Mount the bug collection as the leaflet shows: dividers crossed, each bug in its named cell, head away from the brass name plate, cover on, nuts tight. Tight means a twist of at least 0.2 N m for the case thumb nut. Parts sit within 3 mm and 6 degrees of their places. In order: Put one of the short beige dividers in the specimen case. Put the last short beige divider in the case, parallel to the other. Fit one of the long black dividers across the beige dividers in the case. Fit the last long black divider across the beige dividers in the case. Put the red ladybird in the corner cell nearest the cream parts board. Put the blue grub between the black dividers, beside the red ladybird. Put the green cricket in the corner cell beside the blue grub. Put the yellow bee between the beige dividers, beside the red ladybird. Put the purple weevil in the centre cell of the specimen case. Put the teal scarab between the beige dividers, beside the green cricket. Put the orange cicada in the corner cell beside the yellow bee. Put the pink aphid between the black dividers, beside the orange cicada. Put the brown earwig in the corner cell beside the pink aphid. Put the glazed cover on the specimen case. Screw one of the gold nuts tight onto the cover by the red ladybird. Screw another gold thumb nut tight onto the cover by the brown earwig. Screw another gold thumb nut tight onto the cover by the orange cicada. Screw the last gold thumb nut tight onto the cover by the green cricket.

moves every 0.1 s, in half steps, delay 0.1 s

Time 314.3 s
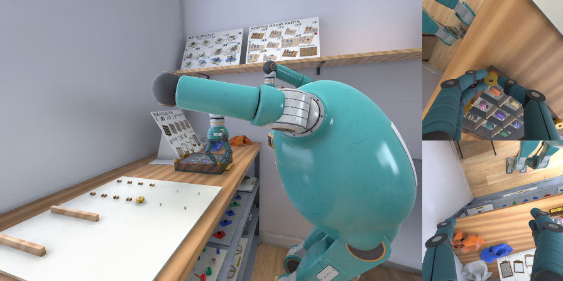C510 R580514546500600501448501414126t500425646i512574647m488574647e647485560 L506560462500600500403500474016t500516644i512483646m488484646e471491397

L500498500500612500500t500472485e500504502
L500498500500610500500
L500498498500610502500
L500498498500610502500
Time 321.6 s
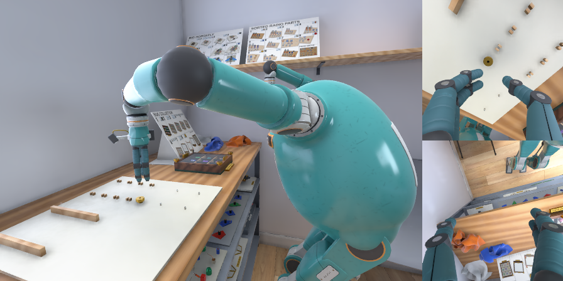C510 R580514546500600501448501414126t500425646i512574647m488574647e647485560 L446553401500600501466499594034t500526646i512475647m488476647e490489340

L493530495498474500500
L498516500498488500500
L500506500
hold
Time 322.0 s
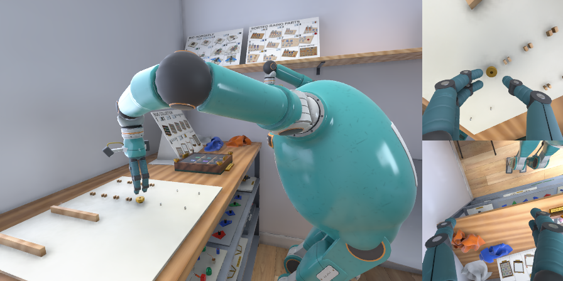C510 R580514546500600501448501415126t500425646i512574647m488574647e647485560 L443560398500600500445500583034t500526646i512475647m488476647e489491340

hold
L500518500
L500538500e498500502
L500544502
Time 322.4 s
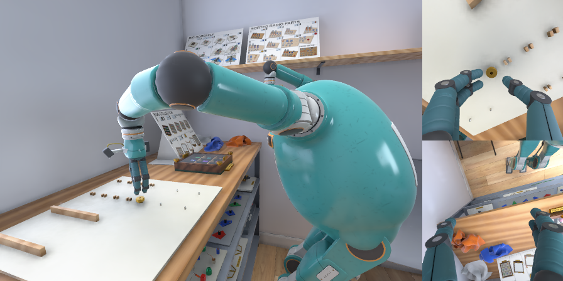C510 R580514546500600501448501414126t500425646i512574647m488574647e647485560 L443561398500600500445500584034t500526646i512475647m488476647e489491340

L500534502
L500522500
hold
L500500500
